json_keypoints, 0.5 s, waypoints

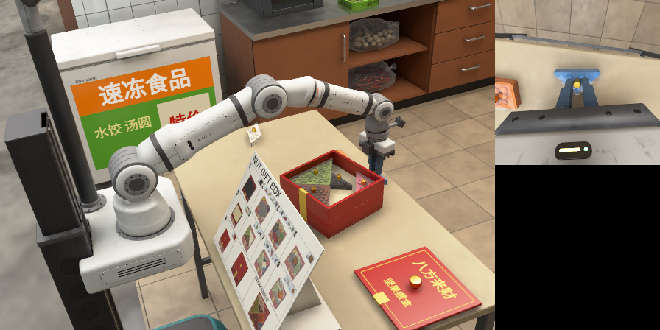R 795 13 41, 1 1 -100, 21 -98 -1, 16. Base. Camera 42 -1162 983, 23 81 -55, 94 -33 -9
{"arm": {"points": [793.8, 12.3, 160.9, 790.9, 30.7, 41.0, 798.4, -4.5, 40.8]}, "base": [0.0, 0.0, 0.000]}

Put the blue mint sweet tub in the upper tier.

{"arm": {"points": [793.7, 12.2, 185.5, 792.4, 22.7, 65.5, 796.6, 3.2, 65.4]}, "base": [0.1, 0.0, 0.000]}
